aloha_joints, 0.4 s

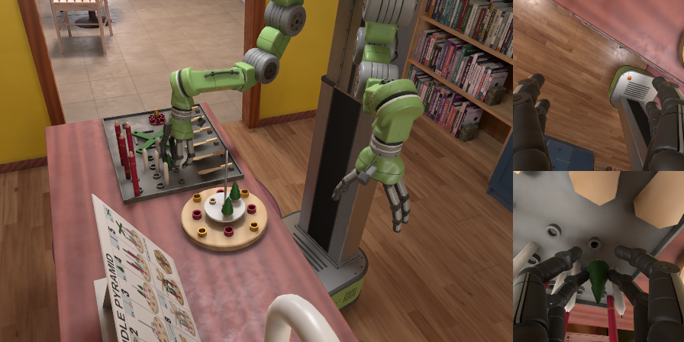R joints -11 0 24 79 36 -110 -53, 523 -98 53, 22 4 -97, -16 99 0, 38, tips 18 -27 147, 18 27 146, -18 19 149, -18 -20 150. L joints 47 -26 96 45 64 -154 123, 332 498 237, 1 0 -100, 27 -96 0, 126, tips 18 74 147, 18 -74 147, -18 -74 147, -18 74 147. Torso joints 798. Base. Camera 965 945 879, -47 -64 -61, -83 56 4
[0.827, -0.454, 1.680, 0.791, 1.126, -2.688, 2.155, 1.00, 0.018, 0.074, 0.147, 0.018, -0.074, 0.147, -0.018, -0.074, 0.147, -0.018, 0.074, 0.147, -0.195, -0.008, 0.420, 1.386, 0.623, -1.917, -0.918, 0.30, 0.018, -0.027, 0.147, 0.018, 0.027, 0.146, -0.018, 0.019, 0.149, -0.018, -0.020, 0.150, 0.798, 0.000, 0.000, 0.000]

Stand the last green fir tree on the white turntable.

[0.828, -0.453, 1.679, 0.791, 1.126, -2.688, 2.154, 1.00, 0.018, 0.074, 0.147, 0.018, -0.074, 0.147, -0.018, -0.074, 0.147, -0.018, 0.074, 0.147, -0.253, -0.024, 0.508, 1.420, 0.764, -2.121, -1.039, 0.30, 0.018, -0.027, 0.147, 0.018, 0.027, 0.147, -0.018, 0.009, 0.146, -0.018, -0.010, 0.147, 0.798, 0.000, 0.000, 0.000]
